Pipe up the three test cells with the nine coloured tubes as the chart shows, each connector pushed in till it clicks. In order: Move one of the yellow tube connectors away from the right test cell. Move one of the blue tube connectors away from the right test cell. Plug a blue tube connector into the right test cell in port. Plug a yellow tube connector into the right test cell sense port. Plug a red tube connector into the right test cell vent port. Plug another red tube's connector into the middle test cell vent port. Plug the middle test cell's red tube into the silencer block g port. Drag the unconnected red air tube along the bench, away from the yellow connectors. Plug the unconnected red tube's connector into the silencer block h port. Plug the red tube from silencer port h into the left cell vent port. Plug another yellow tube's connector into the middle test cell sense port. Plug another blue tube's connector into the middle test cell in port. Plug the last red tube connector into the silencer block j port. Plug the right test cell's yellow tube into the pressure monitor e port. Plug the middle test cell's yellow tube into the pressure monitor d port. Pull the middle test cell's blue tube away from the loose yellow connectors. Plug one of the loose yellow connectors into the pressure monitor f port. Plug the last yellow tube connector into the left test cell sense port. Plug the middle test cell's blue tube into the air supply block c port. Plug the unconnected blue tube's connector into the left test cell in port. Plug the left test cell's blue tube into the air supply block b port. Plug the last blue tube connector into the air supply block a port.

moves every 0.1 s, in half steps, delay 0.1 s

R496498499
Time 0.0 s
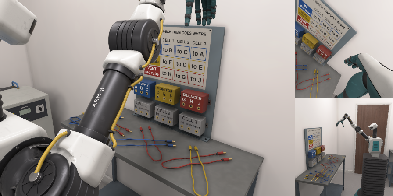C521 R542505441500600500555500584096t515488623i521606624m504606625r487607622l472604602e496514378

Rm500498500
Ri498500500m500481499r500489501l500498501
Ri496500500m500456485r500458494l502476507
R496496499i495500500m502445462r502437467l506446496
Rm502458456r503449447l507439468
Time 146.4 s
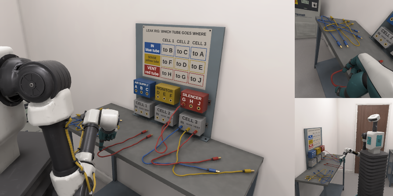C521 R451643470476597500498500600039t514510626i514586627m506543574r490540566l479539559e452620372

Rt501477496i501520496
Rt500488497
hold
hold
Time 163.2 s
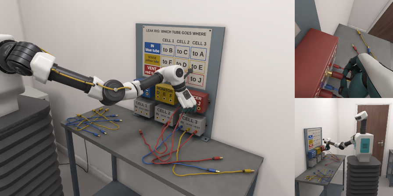C521 R554615507498589546567535435000t516536607i519554608m507545563r490543556l478542551e465576466

hold
hold
R501492508
R502490514
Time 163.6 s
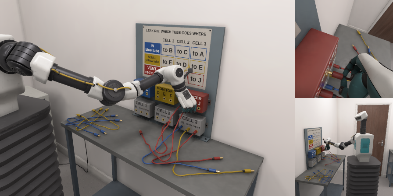C521 R555615507498589546567535435000t516536607i519554608m507545563r490543556l478542551e465576466

R502490516
R502490516
R504490516
R504490518
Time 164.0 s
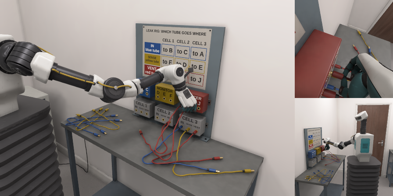C521 R555614508498589546567535435000t515536606i519555608m507545563r490543556l478542551e465574470

R503492520
R501494522
R502496518
hold
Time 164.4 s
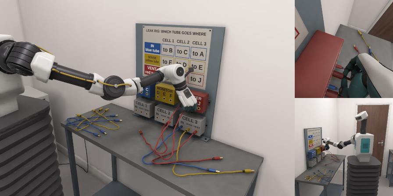C521 R556614509498589546567535434000t515536606i519555608m507545563r490543556l478542551e465573472

hold
R499494506
R498496500t503506497i501494496m500499502r500499502l500499501
R498496500t503498500i500503498m500499506r500499504l501499503
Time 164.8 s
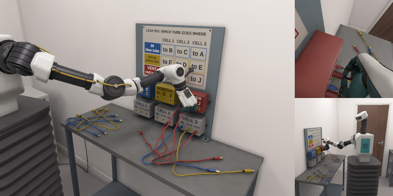C521 R556614509498589546567535435000t515536606i519555608m507545563r490542556l478542551e465573471

Rt502493501i499509499m500497509r500498508l501498507
Rt502492502i499510500m500500509l501498506
R496496501t501492502i499508500
Rt500497499i499503500r500500502l500499502
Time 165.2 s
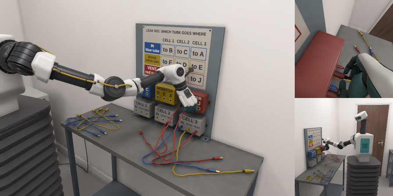C521 R556614510498589546568535435011t517529608i518565608m507543573r490540564l479539558e465574471

Rt500500499r500500502l500500502
Ri500499500
hold
hold
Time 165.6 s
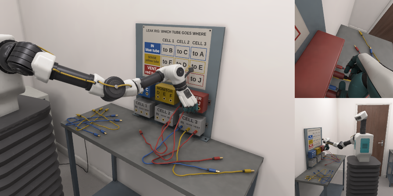C521 R556614510498589546567535435011t518528607i517565607m507544574r490540566l479539560e465574470

R495496495
hold
R493494495
hold
hold
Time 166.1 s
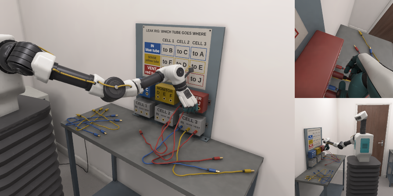C521 R556614509498589546568535435011t518528607i517565607m507544574r490540566l479539560e465574469

hold
R492468489498496498500
R485442480496492499500
R470442472492486497500
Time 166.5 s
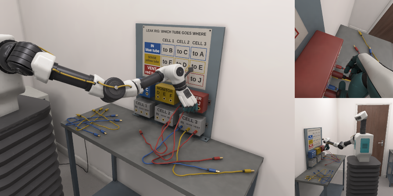C521 R555611508498589545569534436011t518528607i517565607m507544574r490540566l479539560e466575466

R450460473488480498500
R432482477483476496500
R419500483481474497500
R409526497481468497500
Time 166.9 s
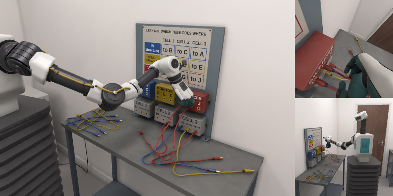C521 R545605503495593536578526443011t518528607i517565607m507544574r490540566l479539560e465580450

R407548511483464496500
R411566525489462493500
R418572536493462493500
R425572539497460492500
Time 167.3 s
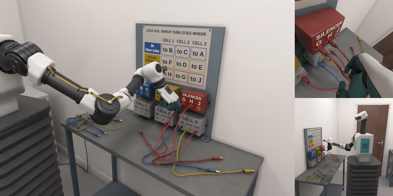C521 R527616505492597524591517462011t518528607i517565607m507544574r490540566l479539560e460588439

R431568538499460492500
R434564531501460490500
R437560525503462490500
R436558521505460489500
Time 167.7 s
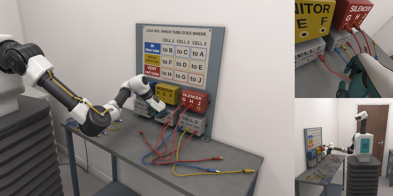C521 R513630512492598521599510488011t518528607i517565607m507544574r490540566l479539560e450598435

R440554516507460491500
R443548512507462491500
R448544507505466491500
R464542505505474491500
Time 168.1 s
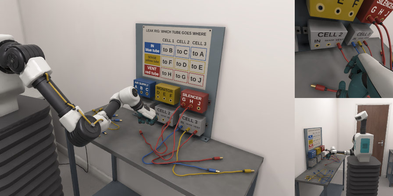C521 R501641515493597522599503516011t518528607i517565607m507544574r490540566l479539560e442603428

R480540503503482495500
R492526501
hold
R498498502502500500500
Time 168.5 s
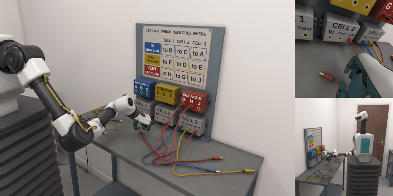C521 R498648515493597523596500527011t518528607i517565607m507544574r490540566l479539560e438605426

hold
R498496500
hold
R497506508
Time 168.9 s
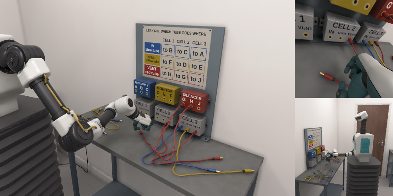C521 R498648515493597524596500527011t518528607i517565607m507544574r490540566l479539560e438605426

R495526521498500498500
R492540527
R491546525498500500500
R494542515
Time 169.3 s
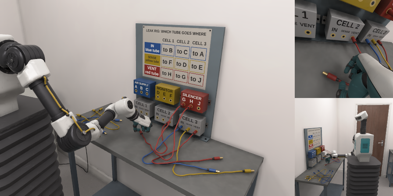C521 R497654519494597523596500527011t518528607i517565607m507544574r490540566l479539560e433610433

R497534506
R498522500
hold
R498500500
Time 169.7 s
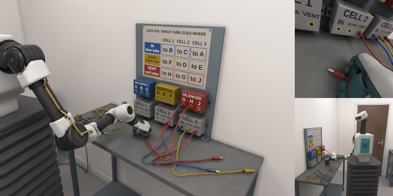C521 R497660520493597523596500527011t518528606i517565607m507544574r490540566l479539560e430612436

R498500500
hold
Rt500504500i501496500
hold
Ri501495500
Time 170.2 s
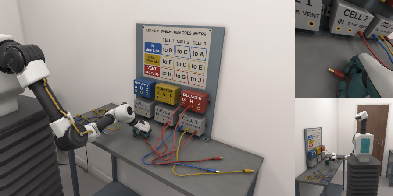C521 R497661520493597523596500527008t518530606i518564607m507544574r490540566l479539560e430612436

Rt500502500i500495500
Rt500502500
Ri500495500
Rt499503500i500496500
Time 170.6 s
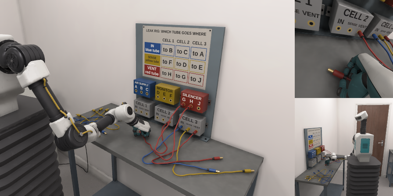C521 R497661520493597523596500527003t518533606i518558607m507544574r490540566l479539560e430612436

Rt499503500i500496500
Rt499500500i500499500
Rt501503498i501496497m500500498r500500498l500500498
Rt501507496i501493495m500500497r500500497
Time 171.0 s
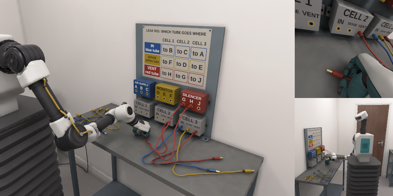C521 R497661520494597523596500527000t517534606i519556608m507544574r490540566l479539560e430612436

Rt501508496m500500497l501500497
Rt500505498i501495498m500500497r500500497
Rt500503500i500497500m500500497r500500497l501501497
Rm500500497
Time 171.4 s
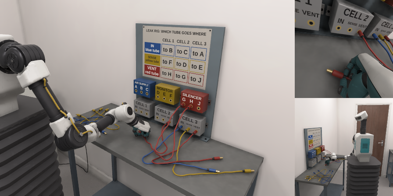C521 R497661520493597523596500527000t518536605i519555607m507544570r490540562l479539557e430612436

Rt500503499m500500497r500500497l500500498
Rt500505498i501495498m500500497l500500498
Rt500506497i501494497m500500497r500501497l500500498
R498486502500502500500t501507497i502493496m500500497l500501498
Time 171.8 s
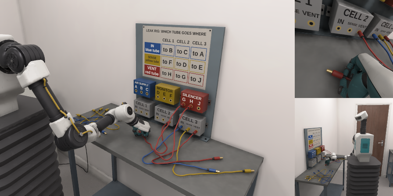C521 R497661520493597523596500527000t518535606i519555607m507544566r490540559l479540554e430612436

R498462502502506500500t501508496i502492496l500501498
R497450510506514497500t501505498i501495498m500501498r499501498
R495460519508526497500t500504499i499496499l500501499
R490474528510534499500i499496498r499501499
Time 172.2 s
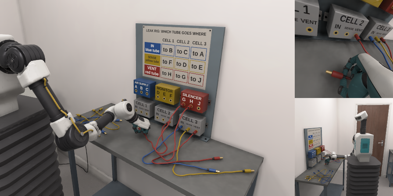C521 R497654522496597526598499520000t518535606i520555608m507545563r490542557l479541552e430612437

R488478532512536498500
R488480532512536496500m500500501r500501500
R488484532512534496500
R491488534512534498500
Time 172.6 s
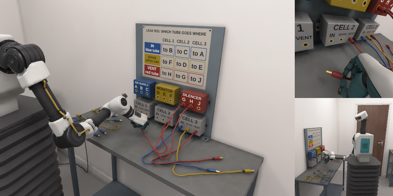C521 R495650529506594534600497492000t517535606i519555608m507545563r490543556l478542551e423616447

R489490536512534498500
R487494536512536498500
R485496538512536498500
R485500540512536496500
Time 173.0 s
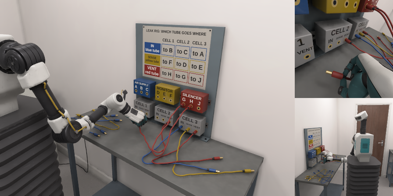C521 R494649535515591539595497470000t517535606i519555608m507545564r490543556l478542551e416617460

R487502540510536497500
R489504536510534497500
R490506532510532497500
R496512529510526497500
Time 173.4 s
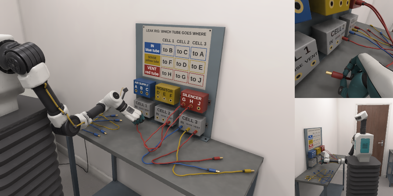C521 R492650543527588540585499447000t517535606i519555608m507545564r490543556l478542551e412615472

R506516529508518497500
R511512523504510499500
R506504511
R500498502500502500500
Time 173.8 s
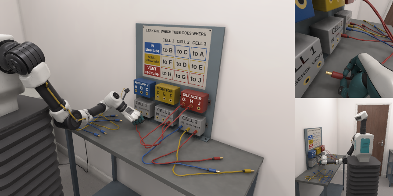C521 R494653549532586540578500438000t517535606i519555608m507545564r490543556l478542551e413613479

hold
R496496499
hold
hold
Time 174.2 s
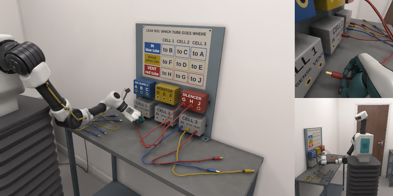C521 R493653549533586540578500437000t517535606i519555608m507545564r490543556l478542551e413612479

R498498500
R500498502
hold
hold
hold
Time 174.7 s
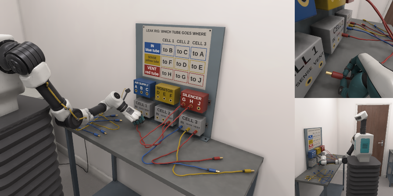C521 R494653549532586540578500437000t517535606i519555608m507545564r490543556l478542551e413612479

R500498502508508497500
R505500505515514494500
R507500507519516491500
R507500507521516491500
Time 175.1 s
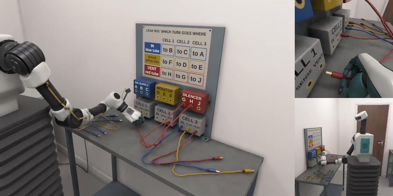C521 R495654550537582544574502433000t517535606i519555608m507545564r490543556l478542551e413612480

R505498507519516491500
R505498505515512494500
R501498504508508497500t501506497i501494497
Rm500500499
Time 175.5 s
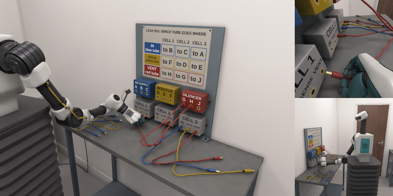C521 R497654551546574549567507426000t517535606i519555608m507545564r490543557l478542551e413611481

Rt502508496i502493496
R498496500t502509496i502492495r500500499
Ri502491495
R500498502t502510496
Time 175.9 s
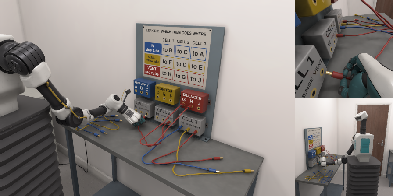C521 R497654551546574549567507426000t517536606i520554608m507545563r490543557l478542551e413611481

R503498506
R505498507
R505498509
R503498510
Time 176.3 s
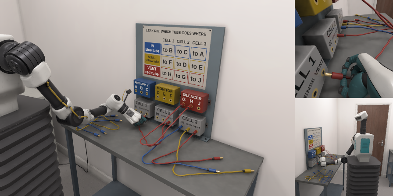C521 R498654552546574548567507426000t517536606i522554608m507545563r490543557l478542551e414610482

R503494510
R501490508499502504500
R499486504489502512500
R496482501484502516500
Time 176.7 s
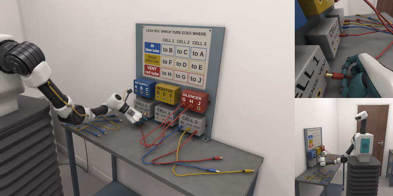C521 R499654554545576547566508425000t516537606i522554608m507545563r490543556l478542551e416609485

R496482501482502517500
R498484498482500515500
R498484500482500515500
R498482498487500510500
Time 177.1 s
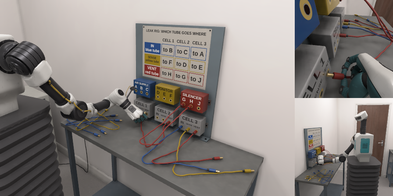C521 R498652553536585538565506424000t515537606i522554608m507545563r490543556l478542551e418605490

R498482500496500503500
R500484498505500495500
R500484500509500493500
R500486500507500493500
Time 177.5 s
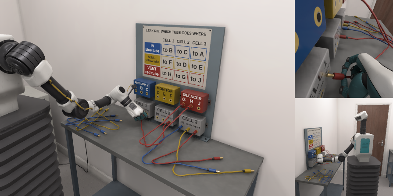C521 R498649553535586537565505424000t515537606i522554608m507545563r490543556l478542551e418606489

hold
hold
hold
R495504497505506505500
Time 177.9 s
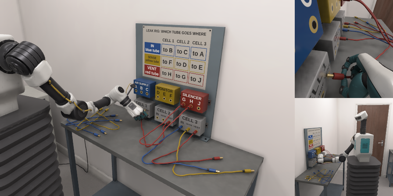C521 R498648553537584539565506425000t515537606i522554608m507545563r490543556l478542551e417606489

R491512493507512509500
R491520493510518515500t503508496i498492496
R493526495510520517500t503505498i498495497
R495522497510520517500t503504498i498495497
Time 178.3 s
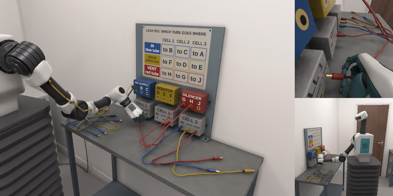C521 R497652553535585540558515420000t515537606i521554608m507545563r490543556l478542551e418605490

R495518497510516513500
R496506499507510507500
Rm500500501
R498496498
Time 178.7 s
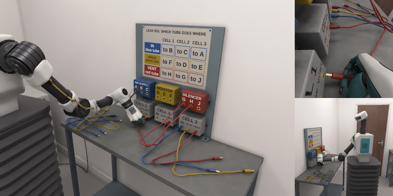C521 R497656552532585542548523416000t515536606i519554608m507545563r490543556l478542551e420604491

hold
hold
R490486499
R484476500
R484480500
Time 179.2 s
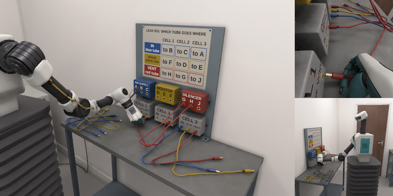C521 R496654552532585542548524416000t515536606i519554608m507545564r490543556l478542551e419605490

R492490499
hold
hold
R502498500
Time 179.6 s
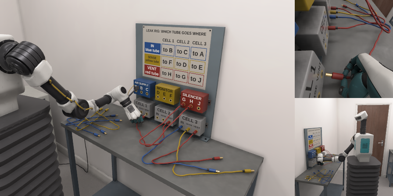C521 R495653552532585542548523416000t515536606i519554608m507545564r490543556l478542551e418605490

R504500501
R505498505500500500500
R503496508
R503494508
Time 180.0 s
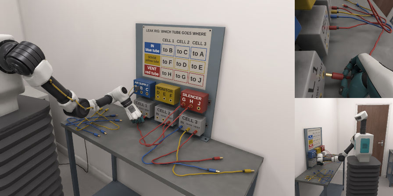C521 R496653553532585542548523416000t515536606i519554608m507545564r490543556l478542551e419604491

R503494506498500500500
R505490503493496495500t503506498i501494497m500500499
R506488501486490490500i501493497
R508488501484488488500t504507497i502492496
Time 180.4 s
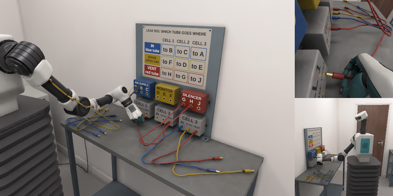C521 R496653553533586538551518416000t515536606i519555608m507545563r490543556l478542551e419603492

R506486503484488488500t504508496i502491495
R505482505485492496500t504509496i502490495
R503480506488496502500t504509496i501490494
R503478508500500498500
